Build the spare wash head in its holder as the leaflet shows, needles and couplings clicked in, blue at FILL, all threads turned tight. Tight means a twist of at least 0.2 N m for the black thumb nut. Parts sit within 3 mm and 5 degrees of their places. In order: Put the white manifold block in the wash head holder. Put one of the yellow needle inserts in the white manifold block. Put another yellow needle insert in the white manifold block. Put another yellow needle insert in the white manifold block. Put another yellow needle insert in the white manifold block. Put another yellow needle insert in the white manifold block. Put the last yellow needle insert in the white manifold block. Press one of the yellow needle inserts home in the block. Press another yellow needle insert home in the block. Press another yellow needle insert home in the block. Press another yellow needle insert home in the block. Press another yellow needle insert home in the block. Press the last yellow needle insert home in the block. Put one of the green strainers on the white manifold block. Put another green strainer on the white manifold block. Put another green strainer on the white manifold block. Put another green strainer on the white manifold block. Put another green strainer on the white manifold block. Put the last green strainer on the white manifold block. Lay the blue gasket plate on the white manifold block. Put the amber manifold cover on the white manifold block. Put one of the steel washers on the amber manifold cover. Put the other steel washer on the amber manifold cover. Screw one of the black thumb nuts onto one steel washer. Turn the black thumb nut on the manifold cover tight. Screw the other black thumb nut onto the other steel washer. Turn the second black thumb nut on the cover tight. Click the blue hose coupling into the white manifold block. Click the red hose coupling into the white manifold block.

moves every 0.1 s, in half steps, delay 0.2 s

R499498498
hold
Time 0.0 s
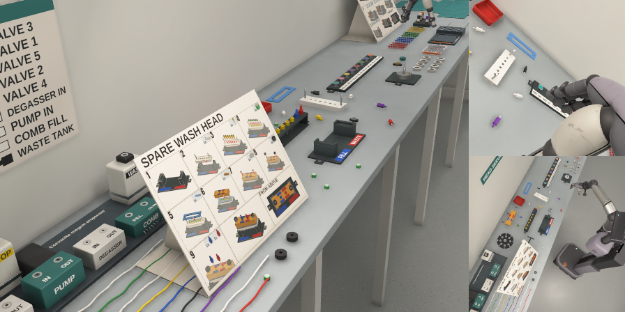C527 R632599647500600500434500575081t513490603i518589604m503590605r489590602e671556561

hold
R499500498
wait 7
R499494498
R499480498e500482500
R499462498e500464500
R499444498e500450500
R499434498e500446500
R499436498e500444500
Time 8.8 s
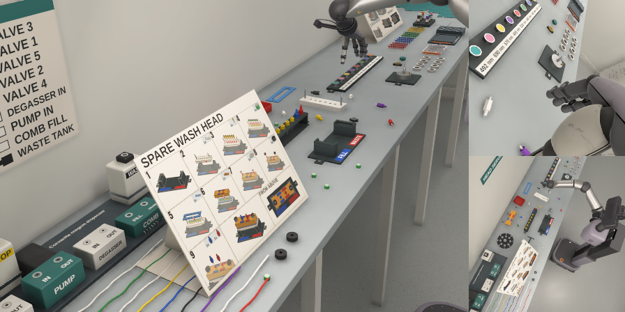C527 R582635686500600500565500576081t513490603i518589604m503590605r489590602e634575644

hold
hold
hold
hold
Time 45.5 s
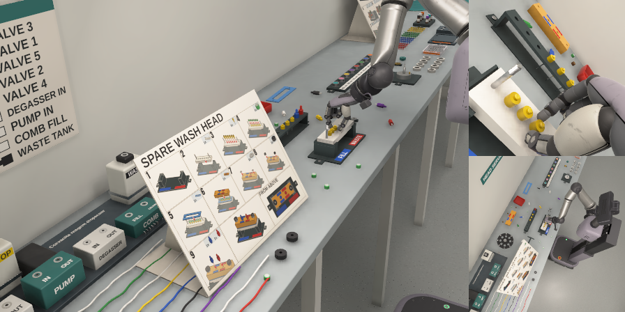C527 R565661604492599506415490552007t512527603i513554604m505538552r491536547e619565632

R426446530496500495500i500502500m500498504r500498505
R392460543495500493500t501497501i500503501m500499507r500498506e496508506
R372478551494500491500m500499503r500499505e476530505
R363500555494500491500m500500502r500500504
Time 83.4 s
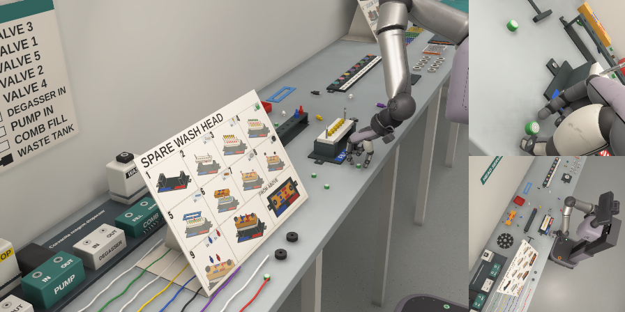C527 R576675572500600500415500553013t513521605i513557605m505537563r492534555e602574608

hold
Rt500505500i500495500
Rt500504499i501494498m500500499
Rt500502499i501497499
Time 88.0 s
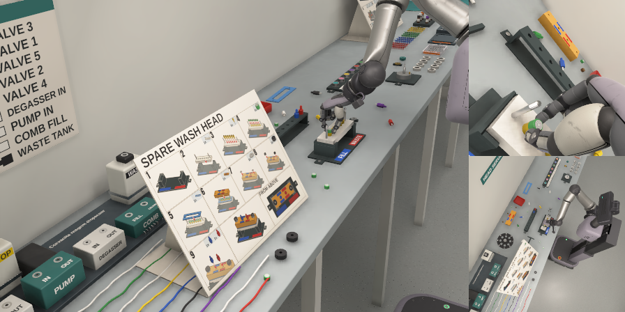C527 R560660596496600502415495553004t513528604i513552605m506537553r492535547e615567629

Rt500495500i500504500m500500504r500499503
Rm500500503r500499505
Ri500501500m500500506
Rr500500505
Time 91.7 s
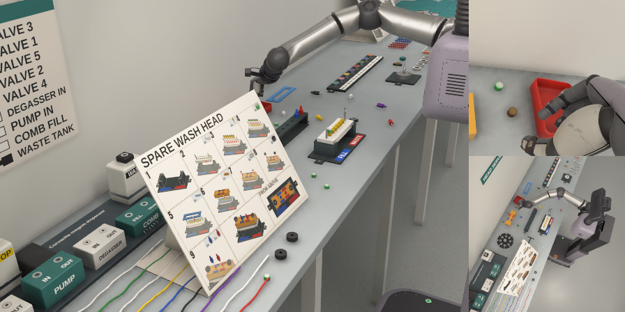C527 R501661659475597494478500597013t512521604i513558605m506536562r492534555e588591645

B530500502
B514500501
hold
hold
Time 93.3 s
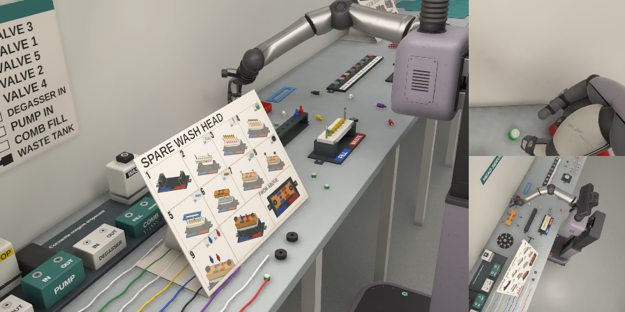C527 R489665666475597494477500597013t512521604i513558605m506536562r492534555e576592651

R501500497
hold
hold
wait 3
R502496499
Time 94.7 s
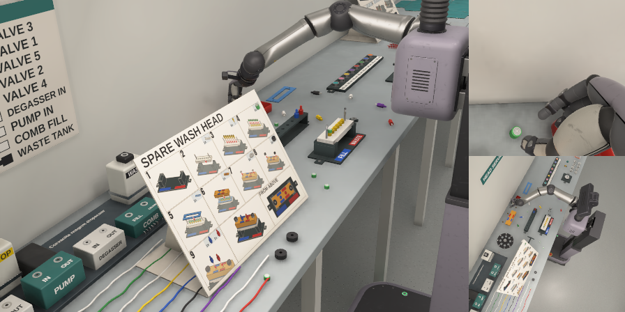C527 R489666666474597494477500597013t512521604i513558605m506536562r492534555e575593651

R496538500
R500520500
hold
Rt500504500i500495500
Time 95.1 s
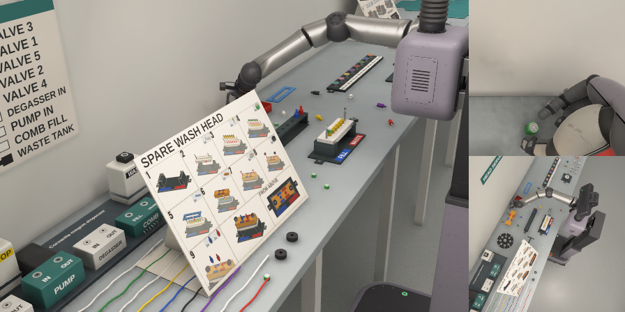C527 R487675666475597494477500597013t512521604i513558605m506536562r492534555e573601649

R501500497t500505500
Ri500494500
Rt500504500i501494500
Rt500504500
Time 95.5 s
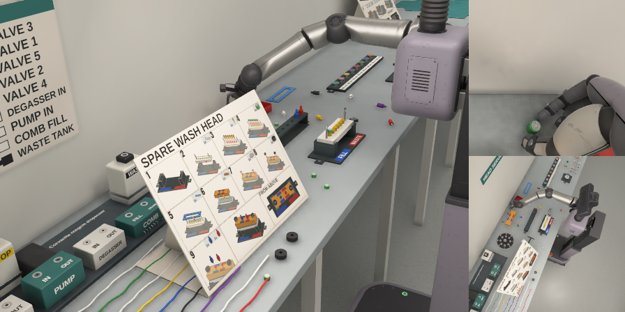C527 R487675666474597494477500597008t513525604i513554606m506536562r492534555e573601649

Rt500501500i500497499
Rt500505499i501493498r500500499
Rt500508498i501490497m500500497r500500497
Rt500507498i501492498
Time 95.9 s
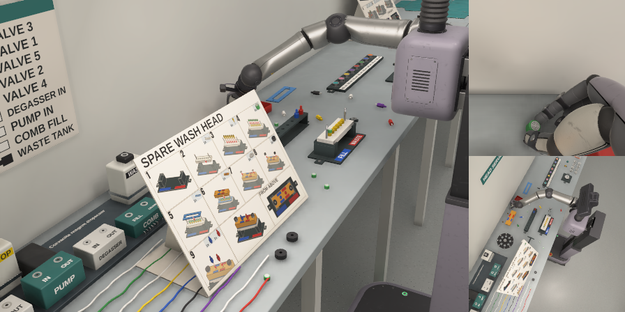C527 R487675666475597494477500597004t513527604i513550605m506536562r492534555e573601649

Rt501508498
Rm500500497r500500498
Ri501493497r500500498
Rt500507498m500500497r500500498
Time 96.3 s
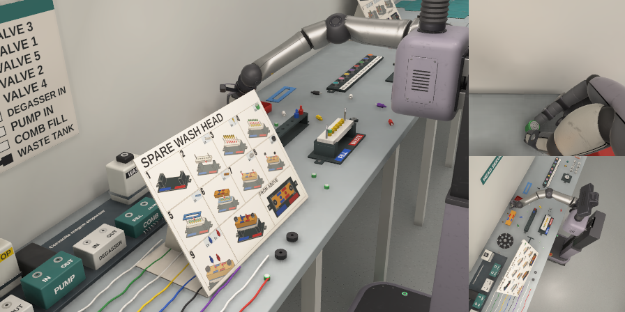C527 R487675666475597494477500597002t513528604i513549605m506536559r492534552e573601649

hold
Rm500500497r500500498
R503488501500498500500
R507466502500496500500
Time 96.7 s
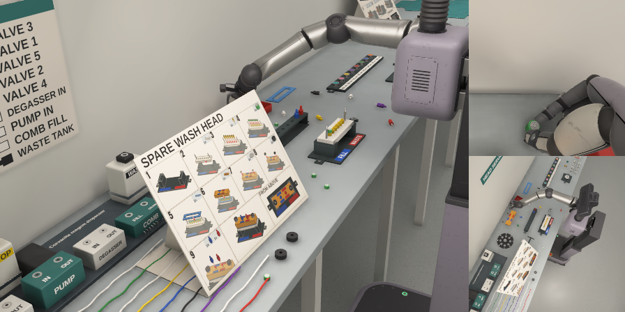C527 R487675666475597494477500597002t513528604i513548605m506537556r492534550e573601649

R527444513500490500500t501506498i501495499m500501499r500501499
R556430530503480501500t501504499i501497500
R588428543503472501500t501503499m500500501r500501500
R610436552502466499500i500496499m500500502r500500501
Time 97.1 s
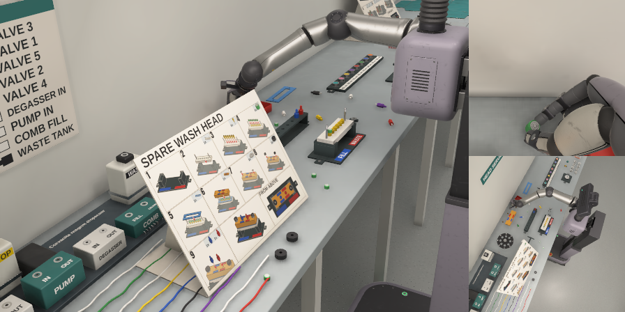C527 R489670667475597493474500597002t513528604i513549605m506537554r492535548e577594654

R622444556500464500500m500500503r500500502
R627454556500464500500t500505499i500494498
R627458558500464500500t500506498i501494498
R629464557500462500500t500508498i501492498m499500499
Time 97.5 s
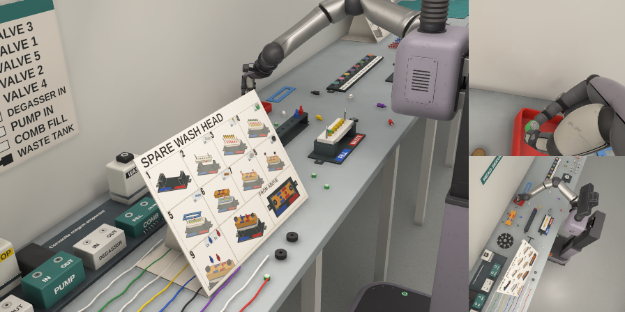C527 R504661675476597491459498591003t513528604i513549606m506537555r492535549e590583665

R629466557500462500500t501509498r500500499
R629470557500462500500i502491497m500500498r500501498
R628470560500464500500t501507498i501492497m500500498e657510529
R628474560500464500500t501505499i501494498m500500499
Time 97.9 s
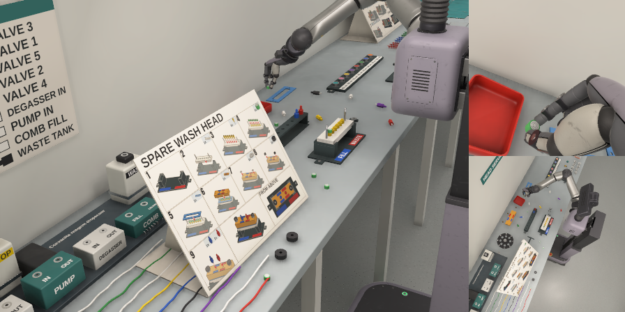C527 R528654686478597486439498579002t513529604i513549606m505537555r492535550e621576677

R626476561501464502500t500504499i500496499m500500501r500499501
R624480559503464501500t500503499i500497499m500500502r500499502
R609486550503466501500i500497499m500499503r500499503e637600501
R587496537502470499500t500502499i500498499m500499503e606616498
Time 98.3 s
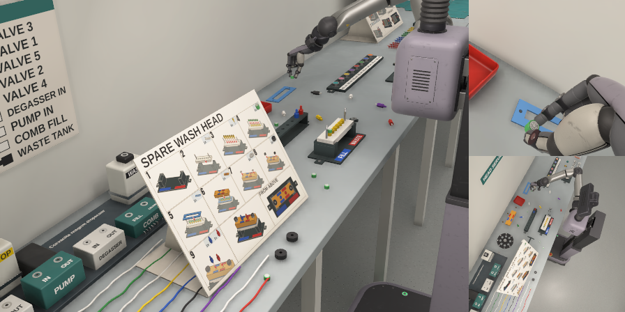C527 R549650697481596482425497566003t513528605i513549606m505537555r492535549e647582679

R558502523500478500500m500500503r500499502e571604496
R532502511r500499502
Rt501506499i501495499r500500501
Rt501505499m500500499
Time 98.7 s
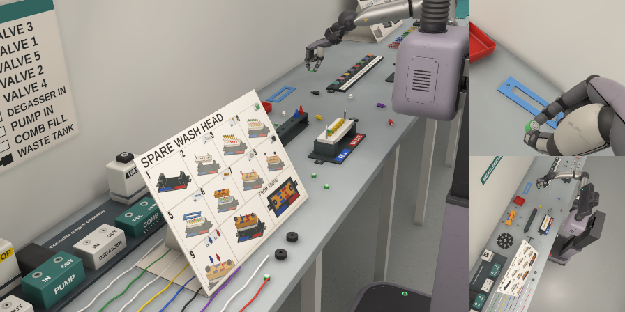C527 R563649703483596480416496554003t513527604i513549606m505537558r492534552e662598679

Rr500500499
hold
hold
hold
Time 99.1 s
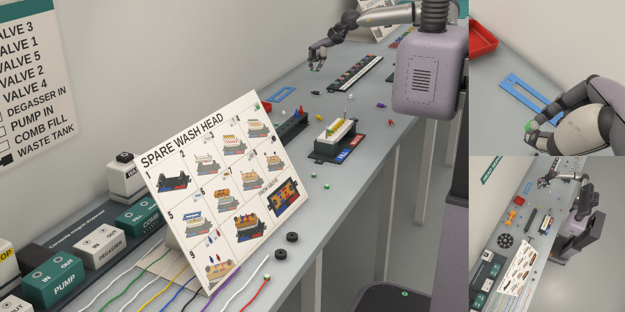C527 R564649704483596479415497553002t513528604i513549606m505537558r492534552e662599678

R497500499t500503499i500496499
hold
Rt500502499i500497499m500500501
Rr500500501
Rt500502500i500498499m500500502
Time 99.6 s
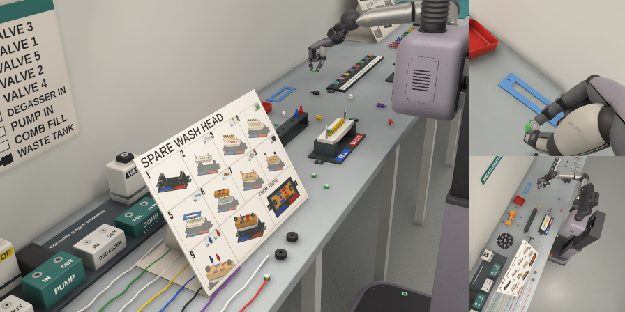C527 R564649704483596479415497553003t513528604i513549606m505537558r492534552e662599678

Rt500505499i501496499
Rt500506499m500500499
Ri501495499r500500499
Rt500505499 B497504500
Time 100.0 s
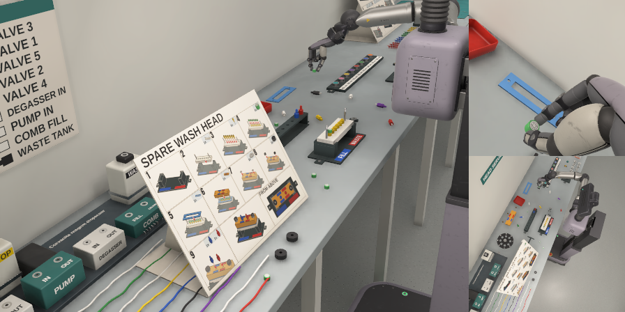C527 R564649704483596479415497553003t513528604i513549606m505537559r492534552e662599678

B493512500
Rt500503499i500496498 B488521500
Ri500497499 B483528500
Rt501502499m500500501r500500501 B478535501
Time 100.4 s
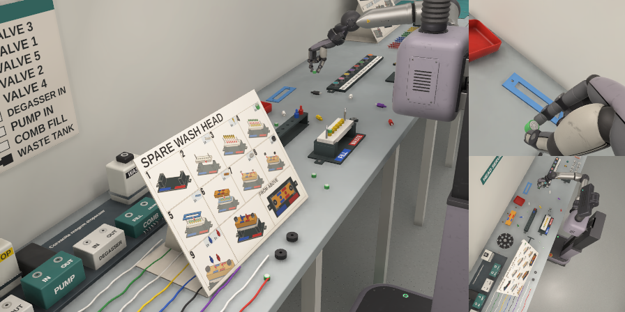C527 R564650701483596479415497553002t512528605i514549606m505537558r492534552e662599676

B475542501
B472548501
Rt500504499 B469552500
Rt500505499i501495499 B467555500
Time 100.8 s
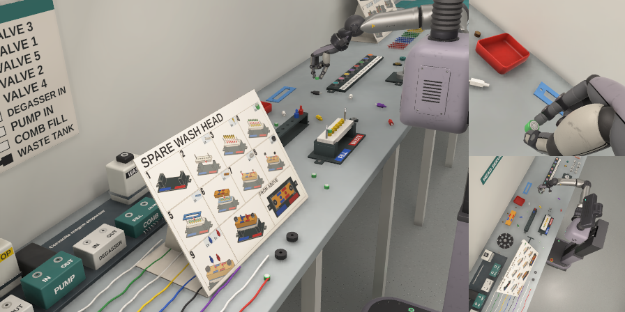C527 R563649678483596479415497553003t513527604i513549606m505537559r492534552e661599652

Rm500500499r500500499 B465557501
Ri501495498 B465558501
B465558501
Rt500503499i500497499 B466556501
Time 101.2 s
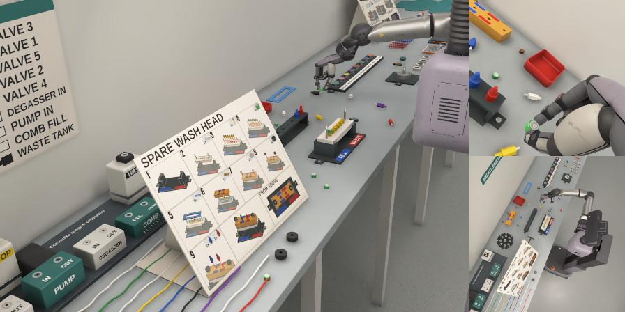C527 R563649648483596479415497552003t513528604i513549606m506537558r492534552e661599623

B467554501
Rt501505499i501496499 B470550500
B473545500
Ri501495498 B477539500
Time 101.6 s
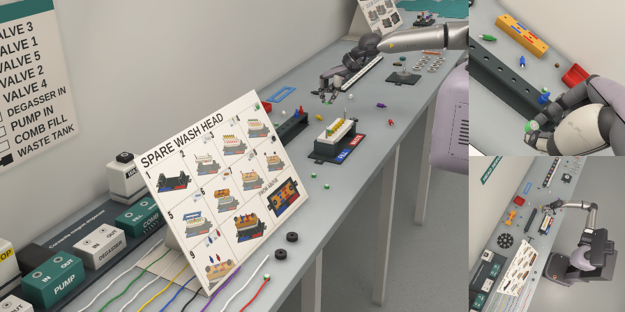C527 R562649620483596479415496552003t513528604i513549606m506537558r492534552e661599595

Rm500500499 B480533501
Rt500504499i500496499 B485525501
Rt500505499 B490517500
B495509500
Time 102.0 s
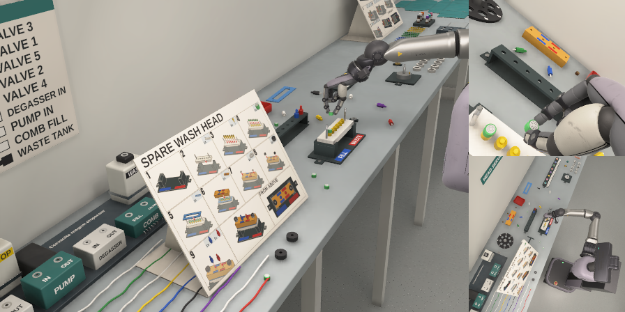C527 R562649604483596479415496552003t513528605i514549605m506537558r492534552e660599581

Ri501495499
hold
Rt500504499
Rt500503499i500496499m500500501
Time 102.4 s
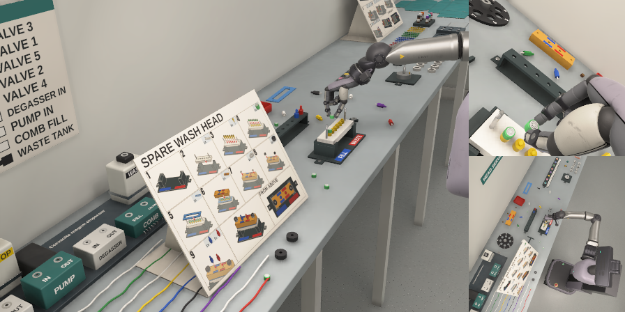C527 R562649600483596479415497552002t513528605i513549606m506537557r492534552e660599576

Rt500502499i500497499
Rm500500502r500500501
Ri500498499
Rm500500502r500500502
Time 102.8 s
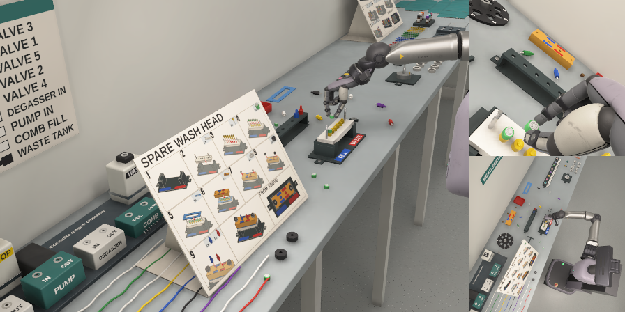C527 R562649600483596479415497552003t513527605i513549606m506537558r492534552e660599576

Rt500502500
Rt501504499i501496499
Rt501505499i501495499m500500499r500500499
Rm500500498
Rt500505499r500500498
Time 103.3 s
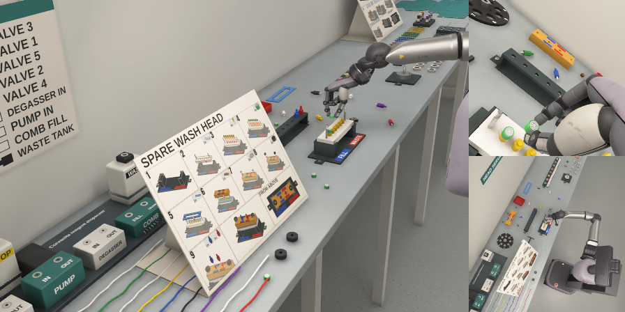C527 R562649600483596479415497552003t513528604i513549606m506537560r492534553e660599576

R499500498t500504499
R502504499t500503499i500496499
R503512503i500497499
R503524503t500502499m500500501r500500501e503514501
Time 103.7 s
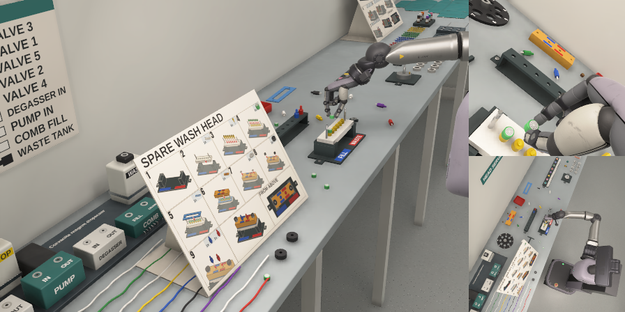C527 R562649600483596479415497552002t513528604i513549606m506537558r492534552e660599576

R503532503500502500500i500498499
R500526500m500500502r500500502
Rt500504499i500497499
R499504498t501506499i501495499m499500500r499500500
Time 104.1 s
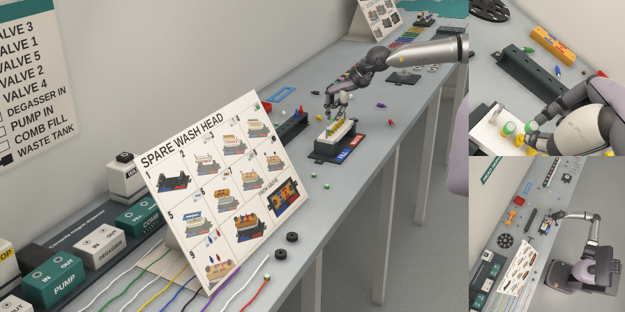C527 R562652601483596479415497552003t513527604i513549606m506537559r492534552e660600576

Rm500500498r500500499
Rr500501498
Rt500504499
R499500498
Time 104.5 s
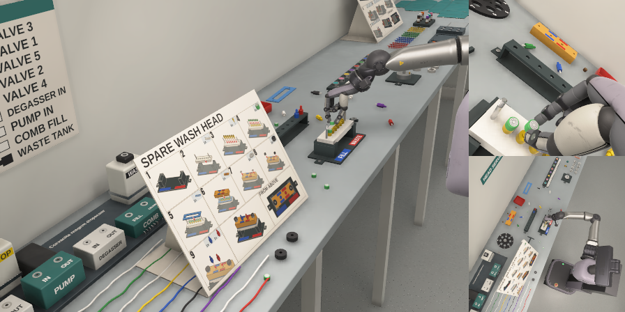C527 R563654601483596479415497553002t513528604i513549606m505537558r492534552e660601576

R500504500501500502500t500503499
R500508500i500496498
R501510502501500502500t500502500i500497499r500499501
R500512500501500502500i500498499m500500501
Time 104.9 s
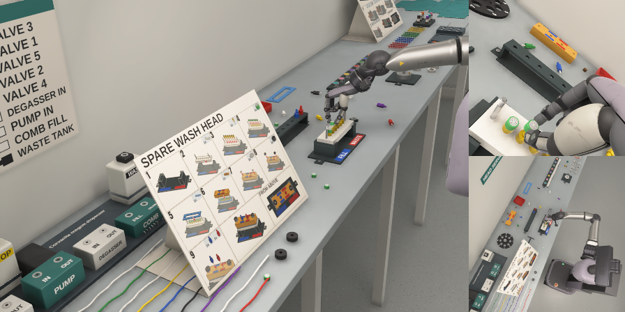C527 R562655601483596479415496553003t513528604i513549606m506537558r492535551e660601576

R500512500t500504499i500497499
R499514498t500503499
R501514497i500498499r500500501
R499514498m500500501
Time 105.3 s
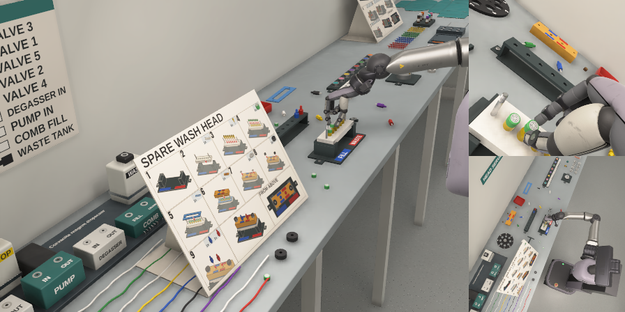C527 R563657601482596480415495553003t513528605i513549606m506537559r492534552e660601576

R499512498t500504499i500497499
R499510498t500502500i500498500
Rt500499500i500499500m500500499r500500499
Rt500498500i500501500
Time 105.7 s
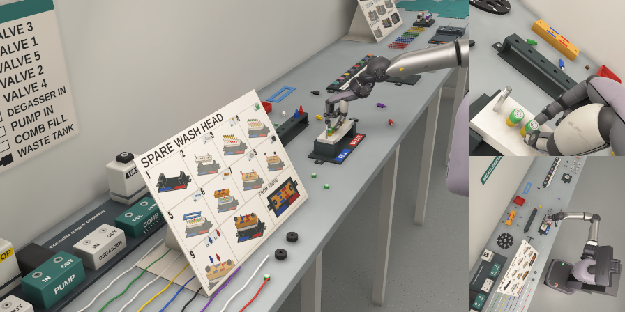C527 R563659601482596480415495553003t513528604i513549605m506537560r492534553e660601576

Rt500497500i500503500
Rt500496500i499504500
Rt500495500i499507500m500500501r500500501
Rt500497500m500500502r500500502
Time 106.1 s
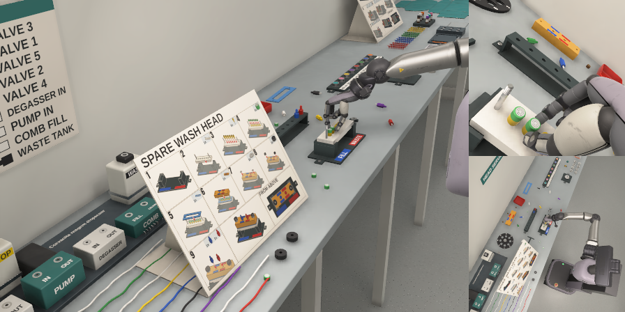C527 R563660601482596480415495553007t512525605i513552606m506537559r492534552e660601576

Rr500500503
Ri500501500m500500502
hold
hold
hold
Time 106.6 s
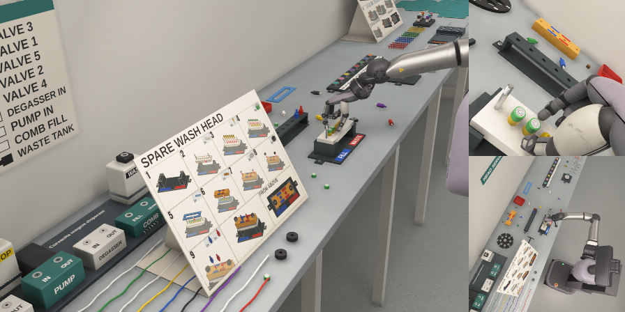C527 R563660601482596480415495553013t512522605i512557606m506537562r492534555e660601576

R499476496t500499500i500501500
R496454491502500499500
R484434463507500495500e504500499
R469430428511500489500e486472503
R454444395514500486500
R445468376516500485500
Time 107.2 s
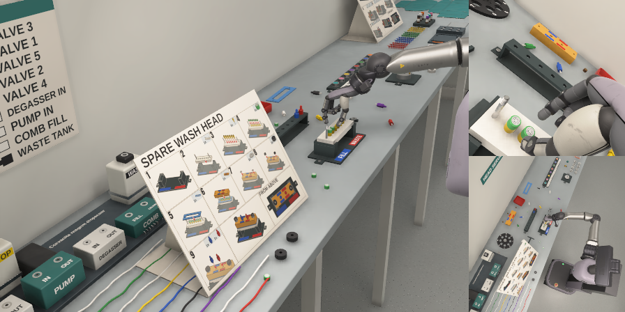C527 R561653598483597481415495553014t512521605i513557606m506537562r492534555e660600576

R441500366518500485500
R443526365518500485500
R449556376516500485500
R455578393513500489500
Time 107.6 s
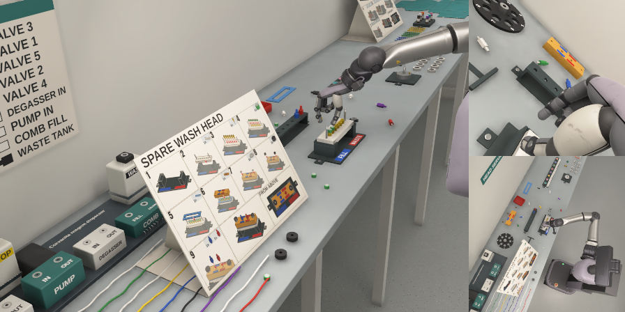C527 R553648580492599491415498553014t512521605i513558606m506537562r492534555e647584577

R469584424510500492500
R481574454507500495500
R491550476503500497500
hold
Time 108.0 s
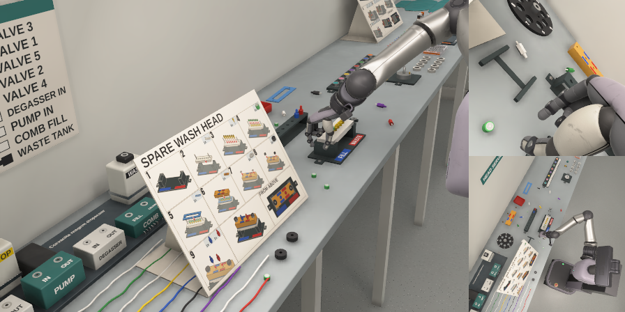C527 R547659565499600498415500552014t512521605i513558606m506537562r492534555e631579576

hold
hold
hold
R494522496
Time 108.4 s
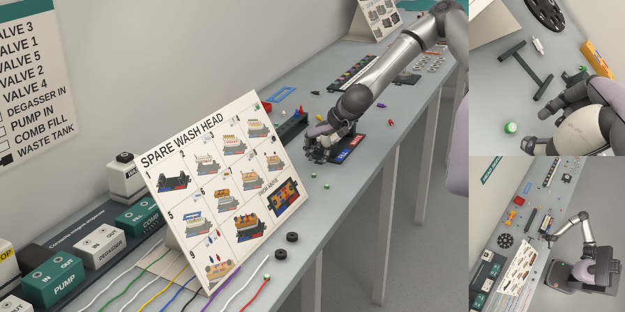C527 R546665563500600500415500552014t512521605i513558606m506537562r492534555e624581576

R490544495
R489558493
R492556495
R496538495
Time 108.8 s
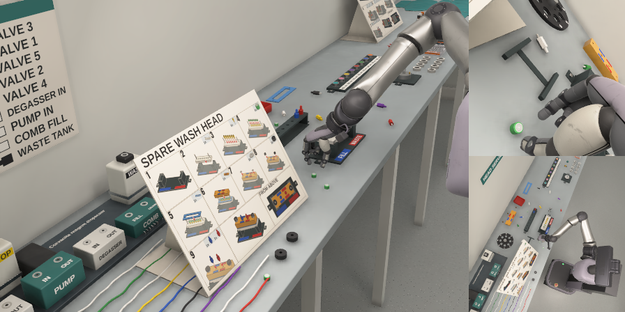C527 R545670562500600500415500553014t512521605i513558606m506537562r492534555e621583577

R499520496
hold
Rt500505500i500495500
Rt500506500i500494500
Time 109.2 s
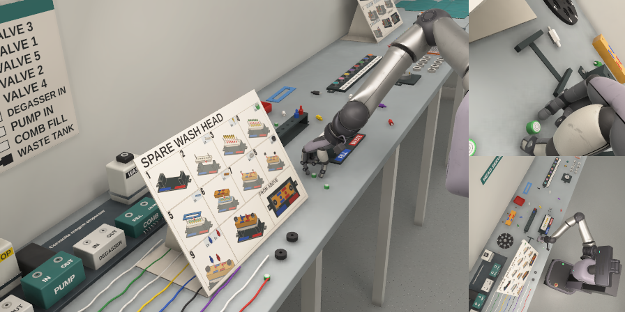C527 R544675562500600500415500552014t512521605i513557606m506537562r492534555e618586577

Ri500493500
Rt500505500i501494500
Rt501504499i501494498
Rt501509498i502490497m500500498r500500498
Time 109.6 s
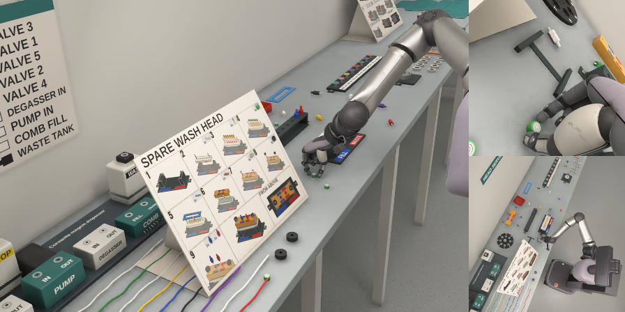C527 R544675562500600500415500552005t512527605i513552606m506537562r492534555e618586577

Rt500502500i500498500m499500501r500500501
Ri500499500r500500501
Rt500505498i500495498m500500501r500500501
Rt501507497i501494497m500500497r500500497
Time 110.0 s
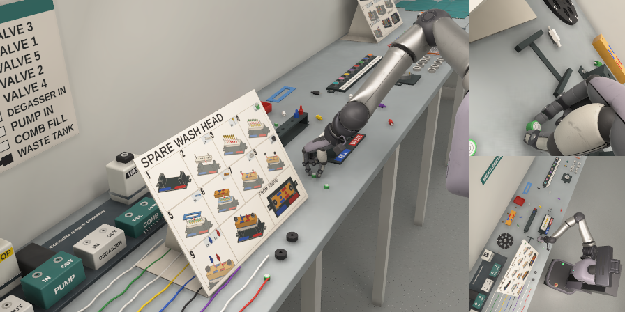C527 R544675562500600500415500552004t512527605i513550606m505537562r492534555e618586577

Rt501505498i501495498m500500497r500500497
Rt501508498i501493498
Rt501510498i501491498m500500497r500500498
R498488501r500500498
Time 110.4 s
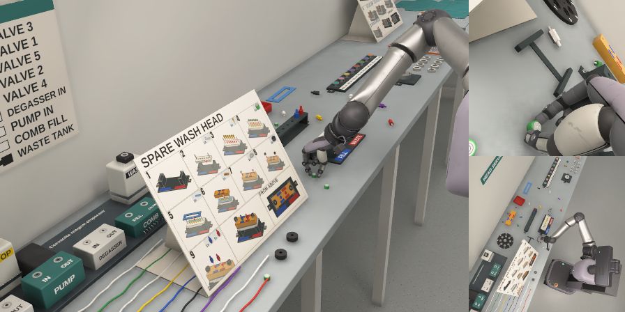C527 R544675562500600500415500552003t513528604i513549605m505537560r492534553e618586577

R493468505r500500498
R486442520t500508497i501492497m500500497r500500498e521470494
R481418541503500501500t500506498i501494498r500500498
R487406567t500505499i501495499r500501499
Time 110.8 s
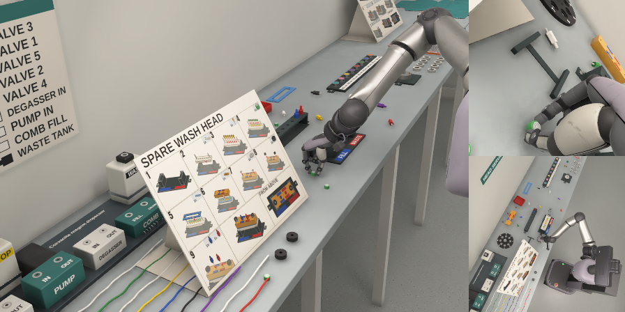C527 R543672563500600499415500552002t513529605i513549606m505537557r492534551e619583577

R499406588501500502500t501504499i501496499m500500501
R516416605501500502500r500501501
R530428615m500500502r500500502e582494503
R544442618501500504500t500503499i500497499m500500502
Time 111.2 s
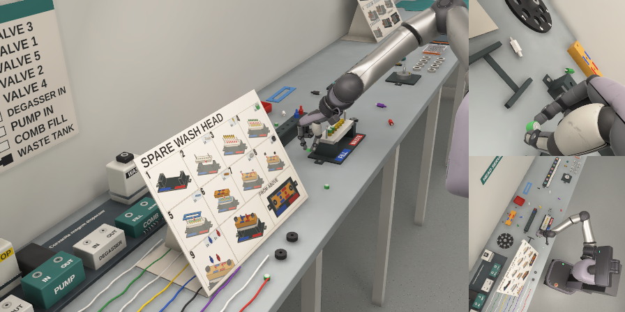C527 R542657576499600500415499553003t513528605i514550606m505537556r492535550e628577575

R557458617m500500502r500499502
R572478612m500500502
R584498599503500501500
R584518571t501505499i501495499
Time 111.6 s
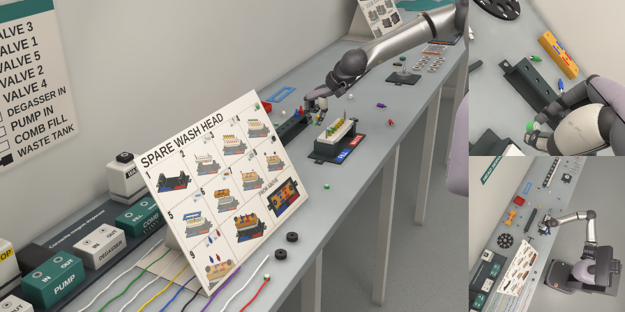C527 R551649596498600500415498553003t512528605i513550606m505537558r492534552e642580576

R572532537
R549532511i501494498m500500499r500500499
R525520499i500495498
Rt500504499i500496498
